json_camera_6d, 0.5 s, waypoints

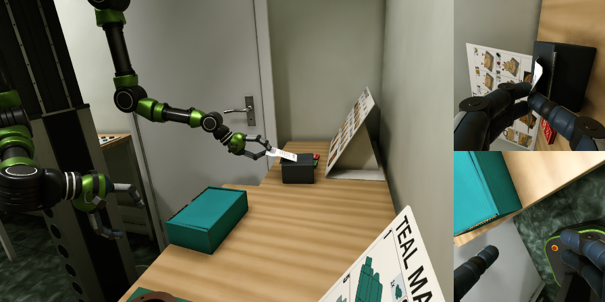R -247 167 676, 52 66 55, -56 74 -37, 66, tips 0 -42 145, 12 41 147, -12 41 146. L 151 -7 1020, 95 18 -24, -8 92 37, 0, tips 0 7 144, 12 -5 147, -12 -5 146. Base. Camera 1247, -13 -94 -31
{"right": {"position": [-0.247, 0.167, 0.676], "rotation": [0.647, 0.117, -0.753, -0.561, 0.742, -0.366], "gripper": 0.066, "thumb": [0.000, -0.042, 0.145], "index": [0.012, 0.041, 0.147], "middle": [-0.012, 0.041, 0.146]}, "left": {"position": [0.151, -0.007, 1.020], "rotation": [-0.285, 0.338, -0.897, -0.083, 0.924, 0.374], "gripper": 0.000, "thumb": [0.000, 0.007, 0.144], "index": [0.012, -0.005, 0.147], "middle": [-0.012, -0.005, 0.146]}, "base": [0.000, 0.000, 0.000]}

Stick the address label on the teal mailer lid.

{"right": {"position": [-0.246, 0.168, 0.676], "rotation": [0.647, 0.118, -0.753, -0.562, 0.742, -0.366], "gripper": 0.066, "thumb": [0.000, -0.042, 0.145], "index": [0.012, 0.041, 0.147], "middle": [-0.012, 0.041, 0.146]}, "left": {"position": [0.139, -0.048, 1.007], "rotation": [-0.285, 0.338, -0.897, -0.084, 0.924, 0.374], "gripper": 0.000, "thumb": [0.000, -0.003, 0.140], "index": [0.012, 0.005, 0.141], "middle": [-0.012, 0.003, 0.142]}, "base": [0.000, 0.000, 0.000]}
